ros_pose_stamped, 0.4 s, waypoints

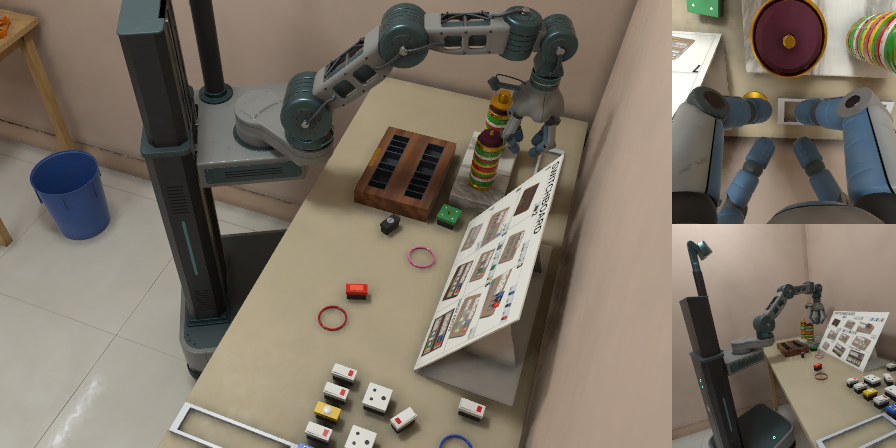R 629 -232 183, -1 0 -100, 95 32 -1, 36, tips 0 -28 156, 26 0 156, 0 26 156, -26 0 156. Base. Camera 82 -1279 1134, 8 67 -74, 99 -12 0
pose: {position: {x: 0.6293, y: -0.2321, z: 0.1831}, orientation: {x: -0.584, y: -0.812, z: 0.002, w: 0.005}}
gripper: {position: 0.0356}
thumb: {thumb_x: 0.0000, thumb_y: -0.0282, thumb_z: 0.1562}
index: {index_x: 0.0261, index_y: 0.0000, index_z: 0.1557}
middle: {middle_x: 0.0000, middle_y: 0.0264, middle_z: 0.1559}
ring: {ring_x: -0.0262, ring_y: 0.0000, ring_z: 0.1557}
base: {forward: 0.0000, left: 0.0000, turn_left: 0.000}

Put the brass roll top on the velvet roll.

pose: {position: {x: 0.6564, y: -0.2990, z: 0.0681}, orientation: {x: -0.639, y: -0.769, z: -0.001, w: 0.002}}
gripper: {position: 0.0418}
thumb: {thumb_x: 0.0000, thumb_y: -0.0308, thumb_z: 0.1577}
index: {index_x: 0.0302, index_y: 0.0000, index_z: 0.1574}
middle: {middle_x: 0.0000, middle_y: 0.0299, middle_z: 0.1577}
ring: {ring_x: -0.0302, ring_y: 0.0000, ring_z: 0.1574}
